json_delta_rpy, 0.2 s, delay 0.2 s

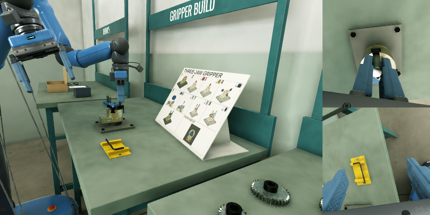R 392 -367 239, 38 -18 -91, -88 -36 -30, 94. L 527 -27 127, 0 0 -100, 16 -99 0, 16. Base. Camera 640 -896 305, 8 97 -24, 100 -7 3

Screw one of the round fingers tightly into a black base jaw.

{"left": {"rotation": {"roll": 0.0, "pitch": 0.0, "yaw": -2.1}, "grip": 0.33}}
